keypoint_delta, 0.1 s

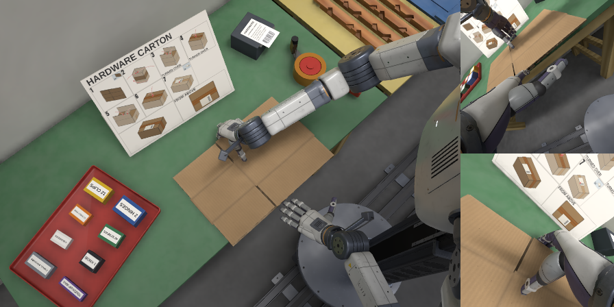R -1 1208 516, 9 99 -10, -66 14 74, 96, tips 15 -12 123, 21 106 124, 4 107 125, -13 107 122, -28 104 102. L 241 1234 258, 2 100 -2, 66 -3 -75, 75, tips 109 -59 60, 27 -143 97, 4 -154 102, -18 -145 97, -39 -125 84. Base. Camera 2030, 0 93 38, 100 0 0

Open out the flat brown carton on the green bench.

R500501500500500500500501499t500500500i500499500m500499500r500500500l500500500 L494500507500500500500500500t500500500i500500500m500501500r500500500l500500499
